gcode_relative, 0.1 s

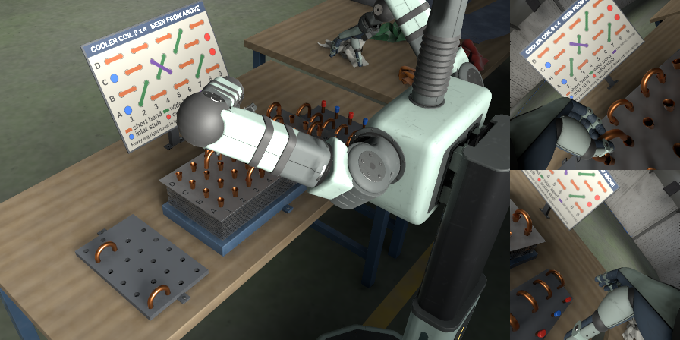R 466 -378 1116, 0 1 -100, 100 1 0, 81, tips 13 -10 103, 18 89 104, 3 90 105, -11 90 102. L 513 159 1059, 2 -18 -98, -100 0 -2, 6, tips 12 -15 106, 17 -34 97, 4 -35 94, -8 -27 57. Base. Camera -271 883 1838, 51 -59 -63, -75 -66 0

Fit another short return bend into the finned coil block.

T2 G91 G1 X0.0 Y0.0 Z0.0 A0.0 B0.0 C0.0 S0.0
